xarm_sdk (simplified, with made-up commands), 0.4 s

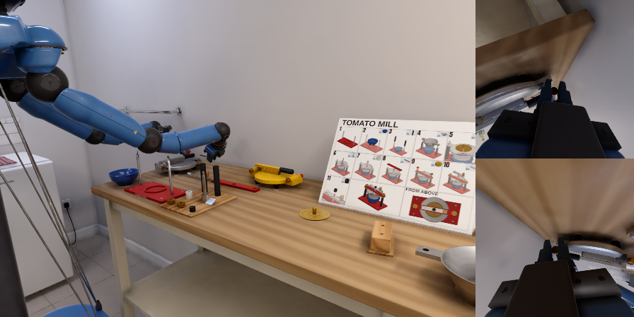R 750 -152 60, 29 69 -66, -94 6 -34, 15. L 763 65 61, 35 -73 -59, 83 -5 56, 15. Base. Camera -242 -1344 403, 68 70 -22, 71 -71 -5
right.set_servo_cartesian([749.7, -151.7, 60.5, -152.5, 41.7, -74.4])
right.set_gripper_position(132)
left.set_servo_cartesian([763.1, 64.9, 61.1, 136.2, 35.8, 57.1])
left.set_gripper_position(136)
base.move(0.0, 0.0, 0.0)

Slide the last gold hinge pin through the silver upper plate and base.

right.set_servo_cartesian([748.8, -150.8, 45.8, -152.6, 41.2, -74.4])
right.set_gripper_position(0)
left.set_servo_cartesian([762.8, 62.8, 48.5, 136.3, 36.5, 57.2])
left.set_gripper_position(0)
base.move(0.0, 0.1, 0.0)
